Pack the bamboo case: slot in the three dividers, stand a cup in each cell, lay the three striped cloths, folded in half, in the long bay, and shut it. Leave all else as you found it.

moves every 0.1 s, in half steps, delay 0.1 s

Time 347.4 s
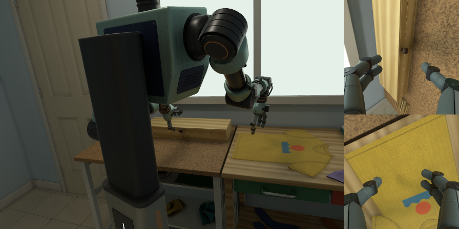C518 R596624539494599513566494575074t500454645i512545647m488545647e557559464 L493614566526570566474571435075t500547646i512455647m488455647e425581467

done
